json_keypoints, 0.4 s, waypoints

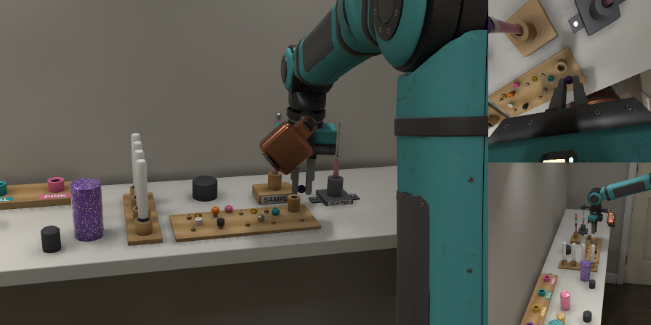R 738 -29 826, 0 0 -100, -22 -98 0, 14. Camera -273 253 1256, 93 -16 -34, -16 -99 2
{"arm": {"points": [738.3, -28.9, 946.4, 741.8, -12.1, 826.4, 734.4, -45.3, 826.4]}}

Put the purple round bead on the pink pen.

{"arm": {"points": [787.9, -83.2, 1074.0, 794.1, -75.2, 954.0, 782.0, -91.6, 954.0]}}
